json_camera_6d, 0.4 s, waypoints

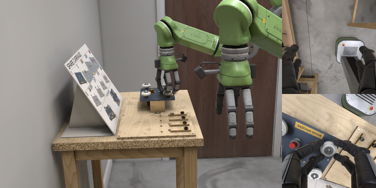R 110 -14 1473, 5 95 30, 44 25 -86, 20, tips 19 -18 146, 18 18 146, -18 18 146, -18 -18 146. L 219 63 858, 5 95 30, 1 -30 95, 126, tips 18 74 147, 18 -74 147, -18 -74 147, -18 74 147. Base. Camera 1336, -5 -95 -30
{"right": {"position": [0.110, -0.014, 1.473], "rotation": [0.898, -0.175, 0.403, 0.436, 0.249, -0.865], "gripper": 0.020, "thumb": [0.019, -0.018, 0.146], "index": [0.018, 0.018, 0.146], "middle": [-0.018, 0.018, 0.146], "ring": [-0.018, -0.018, 0.146]}, "left": {"position": [0.219, 0.063, 0.858], "rotation": [-0.999, 0.046, 0.021, 0.007, -0.298, 0.955], "gripper": 0.126, "thumb": [0.018, 0.074, 0.147], "index": [0.018, -0.074, 0.147], "middle": [-0.018, -0.074, 0.147], "ring": [-0.018, 0.074, 0.147]}, "base": [0.000, 0.000, 0.000]}

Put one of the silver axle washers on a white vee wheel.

{"right": {"position": [0.097, -0.035, 1.452], "rotation": [0.998, -0.039, -0.039, -0.026, 0.297, -0.954], "gripper": 0.040, "thumb": [0.018, -0.028, 0.147], "index": [0.018, 0.028, 0.147], "middle": [-0.018, 0.028, 0.147], "ring": [-0.018, -0.028, 0.147]}, "left": {"position": [0.219, 0.063, 0.857], "rotation": [-0.999, 0.045, 0.021, 0.006, -0.298, 0.955], "gripper": 0.126, "thumb": [0.018, 0.074, 0.147], "index": [0.018, -0.074, 0.147], "middle": [-0.018, -0.074, 0.147], "ring": [-0.018, 0.074, 0.147]}, "base": [0.000, 0.000, 0.000]}
